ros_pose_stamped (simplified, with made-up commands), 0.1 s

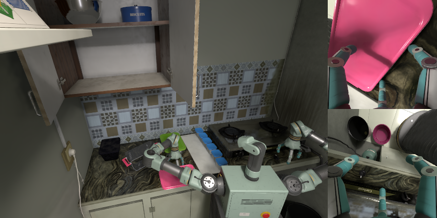R 325 -400 1014, 0 0 -100, 0 100 0, 118, tips 0 -67 147, 58 34 146, -58 34 146. L 359 384 876, -24 -6 -97, 27 96 -12, 128, tips 0 73 147, 62 -36 147, -62 -36 147. Base. Camera -636 398 1864, 90 6 -43, 4 -100 -4
right_pose: {position: {x: 0.3254, y: -0.3999, z: 1.0139}, orientation: {x: -0.001, y: -1.000, z: 0.000, w: 0.002}}
right_gripper: {position: 0.1180}
right_thumb: {thumb_x: 0.0000, thumb_y: -0.0672, thumb_z: 0.1465}
right_index: {index_x: 0.0579, index_y: 0.0336, index_z: 0.1464}
right_middle: {middle_x: -0.0579, middle_y: 0.0336, middle_z: 0.1464}
left_pose: {position: {x: 0.3587, y: 0.3844, z: 0.8764}, orientation: {x: -0.141, y: -0.982, z: 0.046, w: 0.116}}
left_gripper: {position: 0.1284}
left_thumb: {thumb_x: 0.0000, thumb_y: 0.0726, thumb_z: 0.1469}
left_index: {index_x: 0.0622, index_y: -0.0363, index_z: 0.1469}
left_middle: {middle_x: -0.0623, middle_y: -0.0360, middle_z: 0.1466}
base: {forward: 0.0000, left: 0.0000, turn_left: 0.000}

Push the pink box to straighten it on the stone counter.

right_pose: {position: {x: 0.3251, y: -0.3999, z: 1.0140}, orientation: {x: -0.001, y: -1.000, z: -0.001, w: 0.002}}
right_gripper: {position: 0.1176}
right_thumb: {thumb_x: 0.0000, thumb_y: -0.0676, thumb_z: 0.1463}
right_index: {index_x: 0.0577, index_y: 0.0333, index_z: 0.1462}
right_middle: {middle_x: -0.0577, middle_y: 0.0333, middle_z: 0.1462}
left_pose: {position: {x: 0.3664, y: 0.3871, z: 0.9391}, orientation: {x: -0.141, y: -0.982, z: 0.046, w: 0.115}}
left_gripper: {position: 0.1283}
left_thumb: {thumb_x: 0.0000, thumb_y: 0.0716, thumb_z: 0.1466}
left_index: {index_x: 0.0616, index_y: -0.0358, index_z: 0.1468}
left_middle: {middle_x: -0.0616, middle_y: -0.0355, middle_z: 0.1466}
base: {forward: 0.0000, left: -0.0001, turn_left: 0.000}
